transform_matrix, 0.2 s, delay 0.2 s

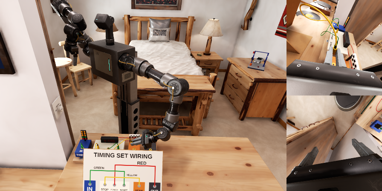R 332 -93 1380, 6 -28 -96, 13 95 -27, 110. L 320 501 971, 56 -72 -41, -76 -64 10, 11. Base. Camera 890 1073 1796, -65 -56 -51, -66 75 2
right matrix: -0.990 0.132 0.055 0.332 0.111 0.953 -0.283 -0.093 -0.090 -0.273 -0.958 1.380; gripper: 0.110
left matrix: 0.338 -0.759 0.557 0.320 -0.259 -0.644 -0.720 0.501 0.905 0.099 -0.415 0.971; gripper: 0.011
base: 0.000 0.000 0.000

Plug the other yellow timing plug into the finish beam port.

right matrix: -0.990 0.132 0.055 0.332 0.111 0.953 -0.283 -0.093 -0.090 -0.274 -0.958 1.380
left matrix: 0.236 -0.808 0.540 0.300 -0.327 -0.589 -0.739 0.501 0.915 -0.002 -0.403 0.939; gripper: 0.000
